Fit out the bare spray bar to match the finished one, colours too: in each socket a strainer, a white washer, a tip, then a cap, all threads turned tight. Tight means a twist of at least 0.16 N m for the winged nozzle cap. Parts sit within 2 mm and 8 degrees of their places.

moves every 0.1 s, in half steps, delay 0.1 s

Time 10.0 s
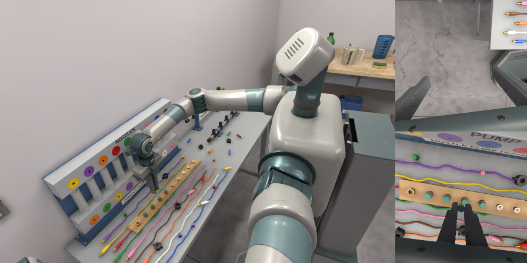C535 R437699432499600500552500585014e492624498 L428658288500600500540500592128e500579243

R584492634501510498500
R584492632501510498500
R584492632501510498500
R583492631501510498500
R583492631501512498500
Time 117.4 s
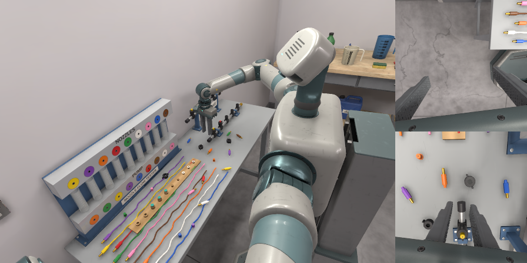C535 R493698524500600501422500563034e569619554 L428658288500600500540500592128e500580243

R427504373499460502500
R427504373498460499500e371512460
R428504374498460499500e372510454
R428506374500458500497e372508447
R428506374499458502500e374512439
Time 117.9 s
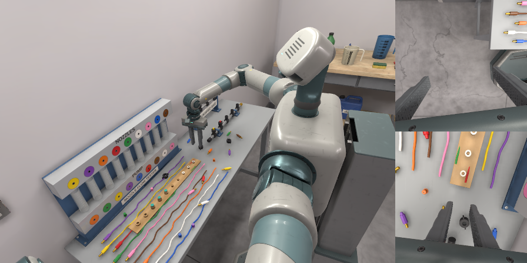C535 R480699502501600500410500543034e550621549 L428658288500600500540500592128e500580243

R428504374499458502500e378510435
R428504374499458502500e380510427
R428504374499460502500
R428506374499460502500
R428506374499460502500
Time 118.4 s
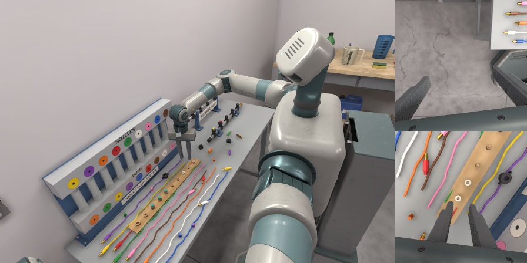C535 R465700477500600501401500515031e526623536 L428658288500600500540500592128e500580243

R428506374499462502500
R428504374499462502497
R428504374499464502497
R428504374499466502500e410500385
R428504374499468502500e418502382
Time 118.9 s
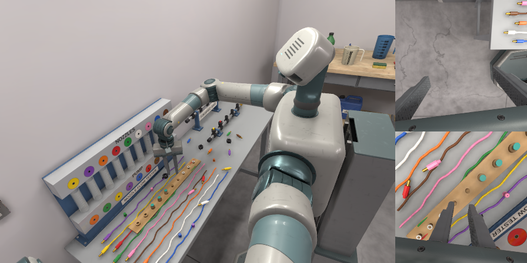C535 R449702450500600500401500487028e502625512 L428658288500600500540500592128e500580243

R427504376499470502500e423502376
R431508378499472502500
R434514381499476502500
R445524400499480502500
R457532423499486502500
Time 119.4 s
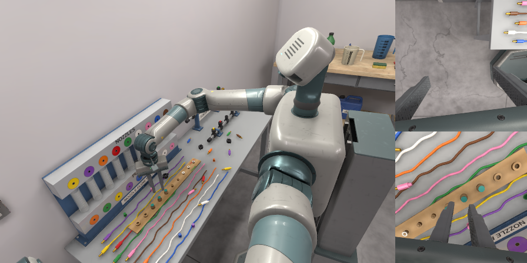C535 R434704426500600500405500468028e489627489 L428658288500600500540500592128e500580243

R474534452499490502500
R487532476
hold
R501510498
hold
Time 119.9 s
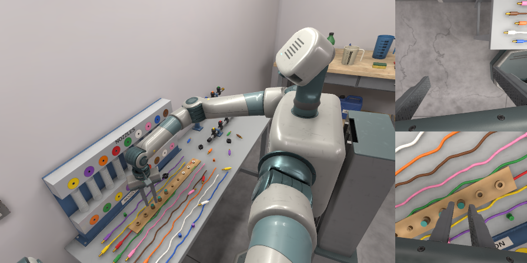C535 R430710418500600500407500463028e486630481 L428658288500600500540500592128e500580243

hold
hold
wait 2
R503498503
R505498504
hold
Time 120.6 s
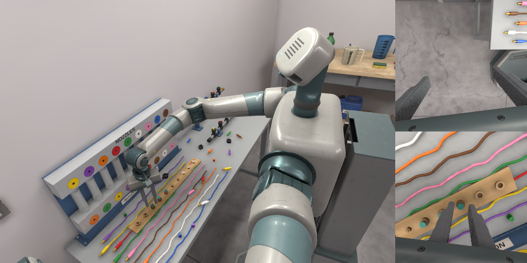C535 R430710418500600500407500463028e486630481 L428658288500600500540500592128e500580243

hold
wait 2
R502506501
R502514501
R502520501
R502520501
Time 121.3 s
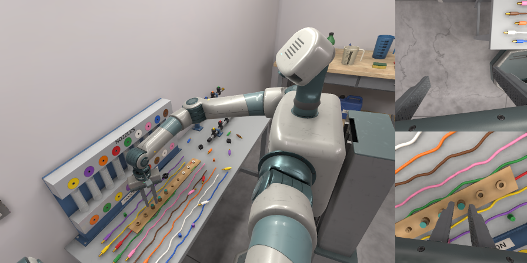C535 R430712418500600500407500463028e487631481 L428658288500600500540500592128e500580243

R504514502
hold
hold
R502498501500500500482
R502498501
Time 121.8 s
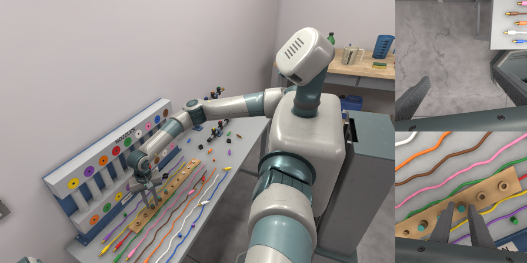C535 R430714418500600500407500463028e487632481 L428658288500600500540500592128e500580243

hold
hold
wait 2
R502484501
R504470502
R508456510
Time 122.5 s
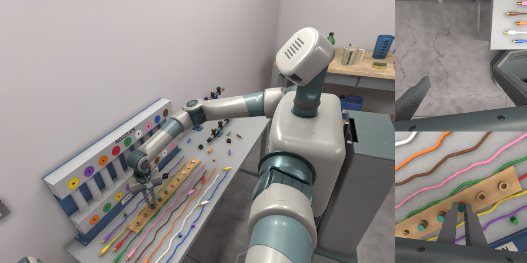C535 R430714418500600500407500463014e487632481 L428658288500600500540500592128e500580243

R519452522500496500500
R539454549500488500500
R559456573500480500500
R576462597500472500500
R587470611500466500500
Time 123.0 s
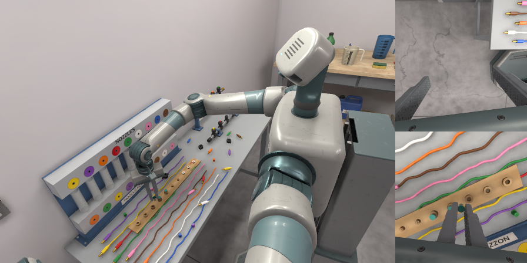C535 R434706424499600500409499458014e489627489 L428658288500600500540500592128e500580243

R594474616501460498500
R595476619501454498500
R595476619501450498500
R597478620501448498500
R596478622501446498500e595472608
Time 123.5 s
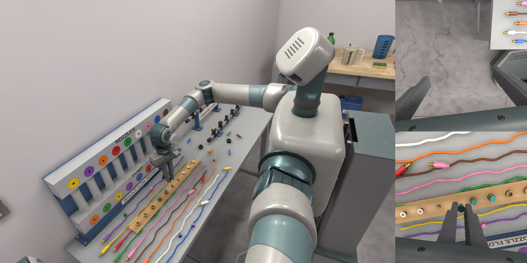C535 R453700448499600500426499433014e506622518 L428658288500600500540500592128e500580243

R596478622501444498500e601470602
R594478621501440498500
R597478620499438497500
R595478619501438498500
R595476619501436498500
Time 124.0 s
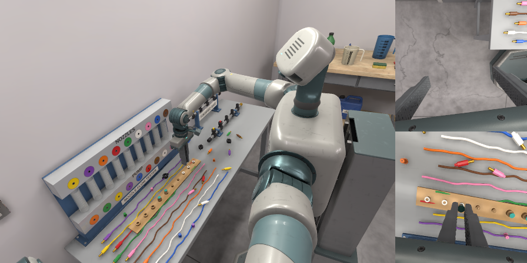C535 R471696472499600500457500410014e529617538 L428658288500600500540500592128e500580243

R595478619500436500500
R595478619500434500500e638478564
R594478621500434500500e645474558
R594478621501432498500
R592482624501432498500
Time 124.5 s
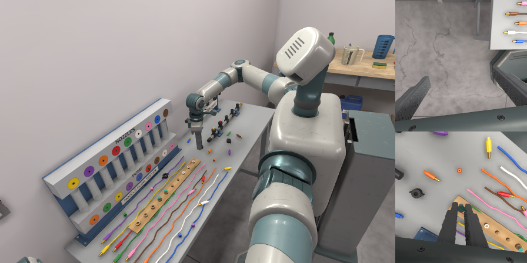C535 R487692493499600500496500400014e551614549 L428658288500600500540500592128e500580243

R590484625501434498500
R583488629501434498500
R579490629500436500500
R575494634500436500500e625494507
R572498635500436500500e615494500
